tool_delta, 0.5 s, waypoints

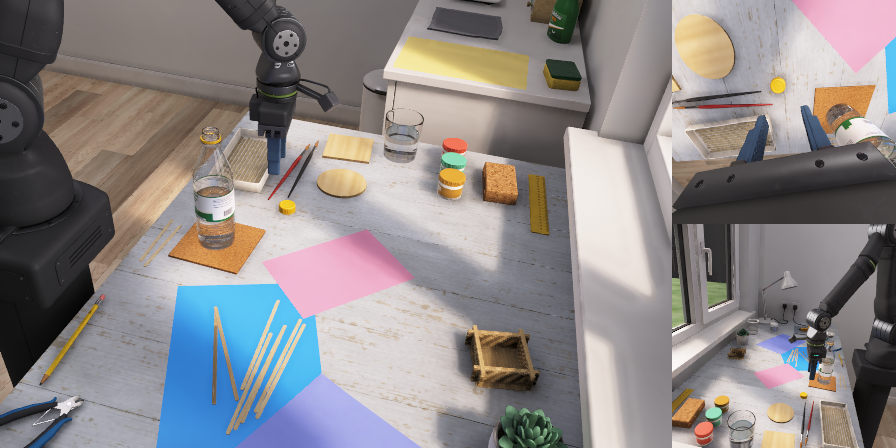R -66 580 962, 0 100 0, -9 0 -100, 48. Camera 693, 4 60 80, 100 -7 0

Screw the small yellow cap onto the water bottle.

R510491564500501500500
